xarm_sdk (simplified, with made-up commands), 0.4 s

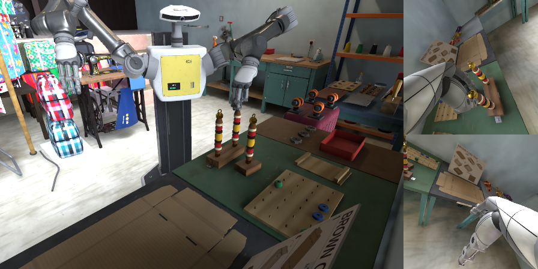R 423 -473 1079, 0 0 -100, 100 0 0, 104, tips 9 -10 133, 25 112 135, 7 113 135, -11 113 131. L 610 86 1007, 0 2 -100, -70 71 1, 17, tips 16 -33 134, 26 -66 135, 7 -67 135, -11 -47 60. Base. Camera 1363 -344 1305, -84 32 -44, 35 94 1
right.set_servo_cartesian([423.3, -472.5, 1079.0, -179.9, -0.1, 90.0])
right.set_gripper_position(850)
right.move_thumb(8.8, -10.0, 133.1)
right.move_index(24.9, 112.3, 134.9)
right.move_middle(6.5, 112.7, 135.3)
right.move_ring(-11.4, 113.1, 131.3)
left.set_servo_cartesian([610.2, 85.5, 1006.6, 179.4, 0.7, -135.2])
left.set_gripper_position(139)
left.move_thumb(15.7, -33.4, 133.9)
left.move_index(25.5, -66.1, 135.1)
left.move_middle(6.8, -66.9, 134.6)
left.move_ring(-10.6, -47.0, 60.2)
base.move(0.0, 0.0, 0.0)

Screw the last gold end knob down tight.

right.set_servo_cartesian([424.1, -472.2, 1078.8, -179.7, -0.1, 90.0])
right.move_thumb(8.8, -9.9, 133.1)
left.set_servo_cartesian([611.4, 86.0, 1005.8, 179.7, 0.1, -180.1])
left.set_gripper_position(18)
left.move_thumb(15.8, -44.4, 130.8)
left.move_index(24.4, -59.7, 133.5)
left.move_middle(6.8, -62.4, 133.0)
base.move(0.1, 0.0, 0.0)
